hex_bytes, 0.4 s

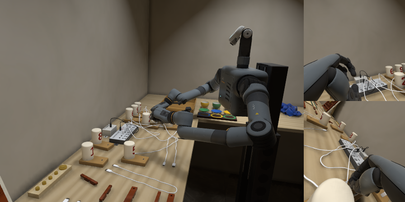R 54 545 1513, -19 97 -12, -88 -23 -42, 0, tips 18 43 123, 24 52 125, 6 57 125, -13 42 57. L 36 422 1195, -28 65 70, 82 54 -18, 9, tips 17 -28 107, 25 -64 109, 6 -43 75, -13 -40 67. Base. Camera 607, 1 26 97, 100 -3 0

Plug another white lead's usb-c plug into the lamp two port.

7FC7DA87A800800800FFF800800800800800800800800800800800800800800800800800800E67800800800800800800800800800800800800800800800
